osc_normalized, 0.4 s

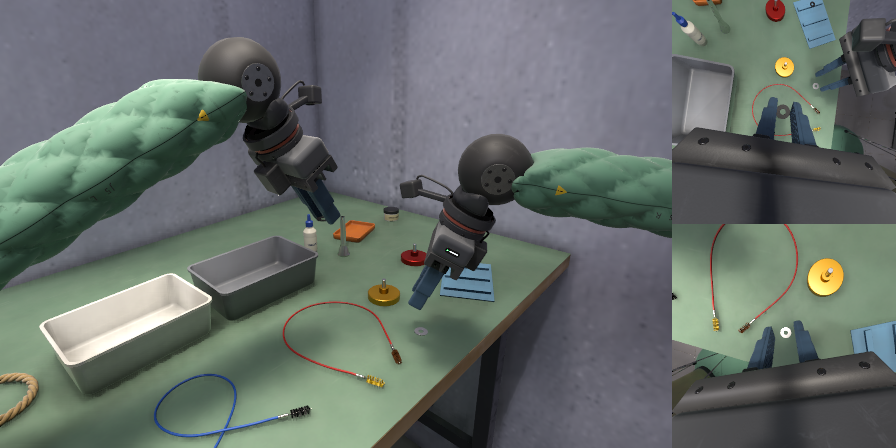R 692 3 65, 17 37 -91, 92 -40 0, 28. L 719 137 193, 29 -42 -86, -82 -57 0, 19. Camera 172 168 387, 93 -8 -36, -10 -99 -4

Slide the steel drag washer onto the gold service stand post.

[-0.028, -0.014, -0.054, 0.000, 0.000, -0.001, 0.49, 0.002, -0.002, -0.006, 0.000, 0.000, -0.001, 0.69]
